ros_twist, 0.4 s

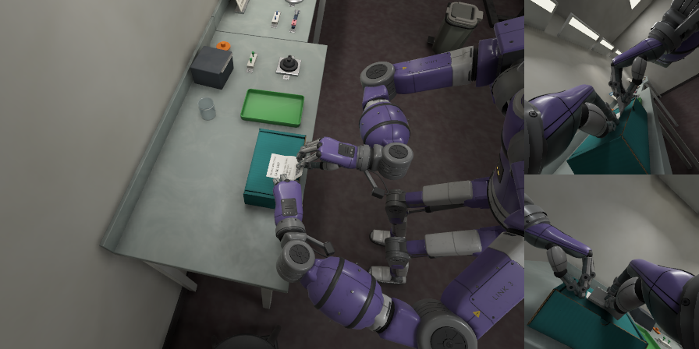R 537 88 105, 71 -1 -70, 70 -1 71, 0, tips 15 42 124, 22 52 126, 4 53 125, -12 47 121. L 565 149 77, 19 -64 -74, -20 71 -67, 0, tips 14 -48 122, 22 -53 126, 3 -52 126, -13 -47 121. Base. Camera 551 501 765, 11 -48 -87, -98 -21 -1

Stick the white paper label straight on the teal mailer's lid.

right_twist: {linear: {x: 0.009, y: 0.000, z: 0.018}, angular: {x: 0.00, y: 0.00, z: 0.00}}
right_gripper: {position: 0.000}
right_thumb: {thumb_x: 0.000, thumb_y: 0.000, thumb_z: 0.000}
right_index: {index_x: 0.000, index_y: 0.000, index_z: 0.000}
right_middle: {middle_x: 0.000, middle_y: 0.000, middle_z: 0.000}
right_ring: {ring_x: 0.000, ring_y: 0.000, ring_z: 0.000}
left_twist: {linear: {x: 0.000, y: 0.000, z: 0.000}, angular: {x: 0.00, y: 0.00, z: 0.00}}
left_gripper: {position: 0.000}
left_thumb: {thumb_x: 0.000, thumb_y: 0.000, thumb_z: 0.000}
left_index: {index_x: 0.000, index_y: 0.000, index_z: 0.000}
left_middle: {middle_x: 0.000, middle_y: 0.000, middle_z: 0.000}
left_ring: {ring_x: 0.000, ring_y: 0.000, ring_z: 0.000}
cmd_vel: {linear: {x: 0.000, y: 0.000}, angular: {z: 0.000}}
